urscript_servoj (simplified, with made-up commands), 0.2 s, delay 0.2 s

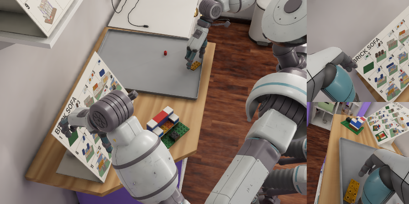R joints 131 68 -101 130 102 -49 -24, 550 -159 41, 0 0 -100, 19 98 0, 53, tips 22 8 153, 22 108 155, 9 55 93. L joints 53 76 27 108 79 -100 12, 579 605 302, 0 0 -100, -100 0 0, 119, tips 21 14 152, 30 -130 154, 6 -130 154. Torso joints 290. Base. Camera 107 1064 1183, 32 -58 -75, -87 -49 1
right: servoj([2.2927, 1.1941, -1.7685, 2.2604, 1.7822, -0.8628, -0.4173])
right: rq_move(141)
right: set_thumb([0.022, 0.008, 0.153])
right: set_index([0.022, 0.108, 0.155])
right: set_middle([0.009, 0.055, 0.093])
left: servoj([0.9188, 1.3204, 0.4678, 1.8895, 1.3787, -1.7442, 0.2022])
left: rq_move(0)
left: set_thumb([0.021, 0.014, 0.152])
left: set_index([0.030, -0.130, 0.154])
left: set_middle([0.006, -0.130, 0.154])
set_torso([0.290])
set_base([0.000, 0.000, 0.0000])

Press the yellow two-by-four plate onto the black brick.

right: servoj([2.2722, 1.1911, -1.7744, 2.2582, 1.7612, -0.8474, -0.4178])
right: rq_move(153)
right: set_thumb([0.022, 0.011, 0.154])
right: set_index([0.022, 0.104, 0.155])
